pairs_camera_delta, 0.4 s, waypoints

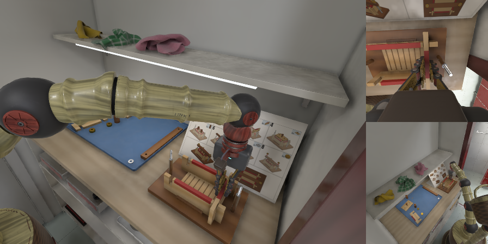R 129 212 549, -4 86 50, 83 31 -46, 11. Base. Camera 554, 6 -85 -52

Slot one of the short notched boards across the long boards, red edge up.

position x=+1 y=+4 z=+2 rotation rx=+0.3 ry=-0.4 rz=+0.6 grip=-10 | base forward=+0 left=+0 turn_left=+0.0
